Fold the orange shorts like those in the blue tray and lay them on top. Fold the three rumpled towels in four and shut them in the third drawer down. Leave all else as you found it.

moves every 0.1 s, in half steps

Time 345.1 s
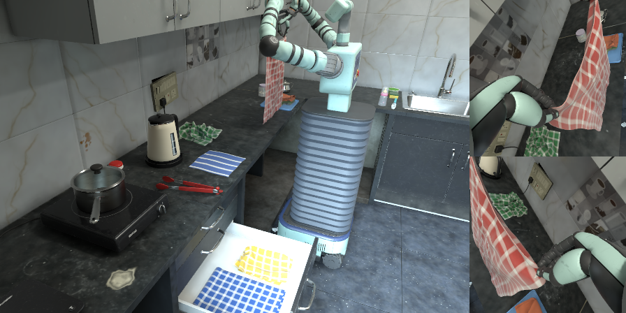C527 R579567784515598492401516505000t513536603i518546605m504545604e641554834 L548567719515599492547486413000t515462603i518454606m504454605e542562642

hold
R509506496501500502500 L511506495
R516514493 L517514490501500502500
R521518488503500501500 L522518486503500503500
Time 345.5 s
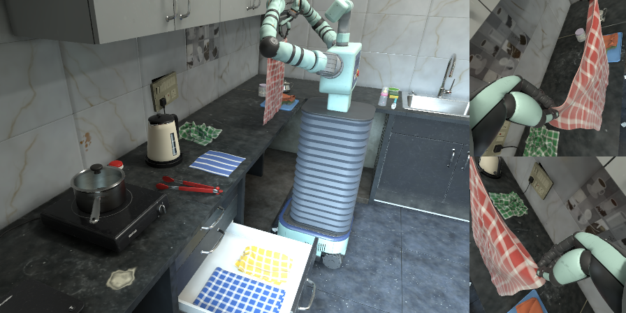C527 R581570783515599493401515505000t513536603i518546605m504545604e642555835 L551570718514599493547487413000t515462603i518454606m504454605e542563640

R523522488503500503500 L524522485
R519526489 L518526487501500502500
R511530495501500502500 L512530492501500502500
R495532502502500504500 L494534501502500504500
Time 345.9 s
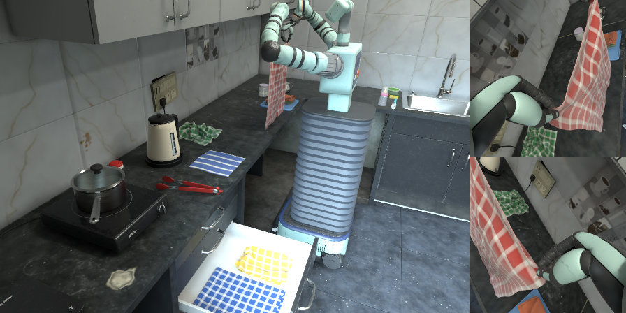C527 R584577781512599494401513505000t513536603i518546605m504545604e644557836 L553577716512599494548489413000t515462603i518454606m504454605e543567636

R478536510502500504500 L478536510502500504500
R464540516502500504500e493518503 L464538516502500504500e487548515
R454540521502500504500e476544506 L454540521502500504500
R454540521502500504500 L454542521502500504500t500488495i499511495m500505498
